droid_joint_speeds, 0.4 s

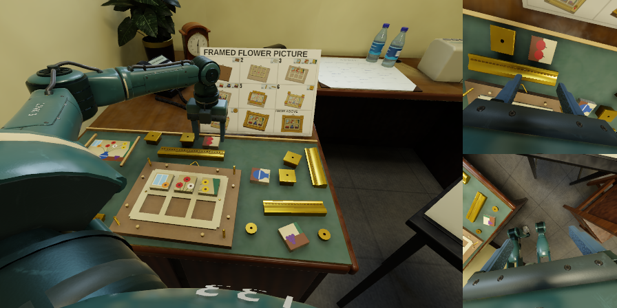R joints 116 50 -93 116 -67 97 -112, 373 -185 1047, 0 0 -100, 0 -100 0, 110. L joints 76 64 -83 80 85 -84 47, 490 437 837, -1 0 -100, 52 -86 -1, 70. Torso joints 339. Base. Head 37 43. Camera 95 50 1272, 58 44 -68, 61 -80 0

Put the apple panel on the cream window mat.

[0.00, 0.00, 0.00, 0.00, 0.00, 0.00, 0.00, 0.00, -0.03, -0.31, 0.03, -0.74, -0.01, 0.06, -0.41, 0.36, 0.000, 0.000, 0.000, 0.000, 0.00, 0.00]
